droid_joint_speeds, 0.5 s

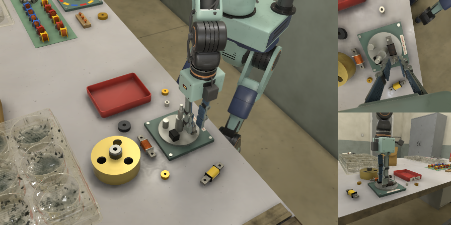R joints 9 42 37 103 -33 47 -23, 500 153 66, -1 -1 -100, -92 40 0, 28. Torso joints 319. Base. Camera 1084 451 755, -59 -39 -71, -59 80 5

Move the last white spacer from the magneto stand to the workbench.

[0.00, 0.01, -0.01, 0.00, -0.01, -0.01, 0.00, 0.92, 0.000, 0.000, 0.000, 0.000]
